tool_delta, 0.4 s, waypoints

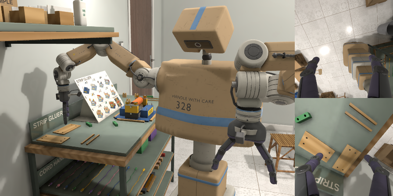R -427 426 1298, 1 100 0, 21 0 -98, 110, tips 0 -64 146, 0 63 147. L 251 359 623, 0 100 0, -87 0 49, 126, tips 0 75 146, 0 -74 147. Base. Camera 1354, 0 24 97, 100 1 0

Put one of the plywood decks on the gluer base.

R478506510500500464515t500493500i500508500 L500500500500500500500
